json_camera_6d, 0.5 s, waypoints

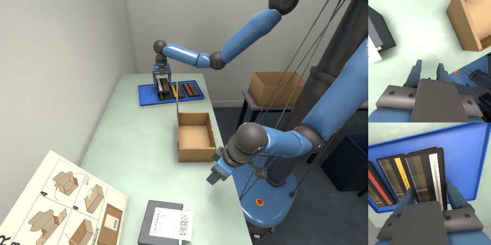R -135 -242 1139, -2 76 65, -97 13 -18, 77. L 103 175 606, -27 62 74, 61 -49 62, 39. Base. Camera 635, 2 -76 -65
{"right": {"position": [-0.135, -0.242, 1.139], "rotation": [0.225, 0.641, -0.734, -0.974, 0.131, -0.184], "gripper": 0.077}, "left": {"position": [0.103, 0.175, 0.606], "rotation": [-0.749, -0.617, 0.244, 0.608, -0.491, 0.624], "gripper": 0.039}, "base": [0.000, 0.000, 0.000]}

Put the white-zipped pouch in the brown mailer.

{"right": {"position": [-0.126, -0.316, 1.066], "rotation": [0.216, 0.642, -0.736, -0.976, 0.121, -0.181], "gripper": 0.069}, "left": {"position": [0.104, 0.102, 0.544], "rotation": [-0.749, -0.617, 0.244, 0.608, -0.491, 0.624], "gripper": 0.039}, "base": [0.000, 0.000, 0.000]}
